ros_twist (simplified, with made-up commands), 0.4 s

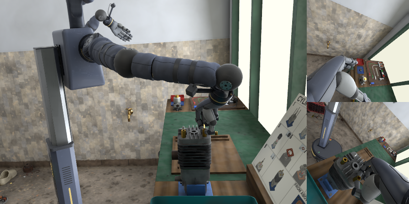R 241 -702 244, 0 0 -100, 18 98 0, 4, tips 17 33 107, 18 59 109, 7 44 74, -10 40 66, -21 39 60. L 479 370 555, 64 -54 -54, -44 -84 32, 96, tips 15 12 123, 21 -106 124, 4 -106 125, -13 -107 122, -28 -104 102. Base. Camera -273 -1347 576, 45 86 -26, 88 -48 -7

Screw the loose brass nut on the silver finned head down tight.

right_twist: {linear: {x: 0.000, y: 0.000, z: 0.001}, angular: {x: 0.00, y: 0.00, z: -0.10}}
right_gripper: {position: 0.000}
right_thumb: {thumb_x: 0.001, thumb_y: 0.022, thumb_z: -0.011}
right_index: {index_x: 0.004, index_y: -0.011, index_z: -0.013}
right_middle: {middle_x: 0.000, middle_y: 0.000, middle_z: -0.007}
right_ring: {ring_x: 0.000, ring_y: 0.000, ring_z: -0.005}
right_little: {little_x: -0.001, little_y: 0.000, little_z: -0.005}
left_twist: {linear: {x: 0.000, y: 0.000, z: 0.000}, angular: {x: 0.00, y: 0.00, z: 0.00}}
left_gripper: {position: 0.096}
left_thumb: {thumb_x: 0.000, thumb_y: 0.000, thumb_z: 0.000}
left_index: {index_x: 0.000, index_y: 0.000, index_z: 0.000}
left_middle: {middle_x: 0.000, middle_y: 0.000, middle_z: 0.000}
left_ring: {ring_x: 0.000, ring_y: 0.000, ring_z: 0.000}
left_little: {little_x: 0.000, little_y: 0.000, little_z: 0.000}
cmd_vel: {linear: {x: 0.000, y: 0.000}, angular: {z: 0.000}}
